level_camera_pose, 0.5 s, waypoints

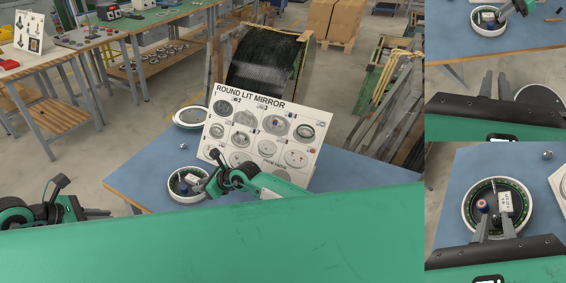R -61 652 561, -68 62 38, 49 0 87, 24. L -291 563 381, 59 67 45, 60 0 -80, 13. Base. Camera 686, -1 63 77, 100 2 0
R485663390432562538549500587024 L427641345559567545560500420013 B500500500

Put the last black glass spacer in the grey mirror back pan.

R488647389432562539549500587045
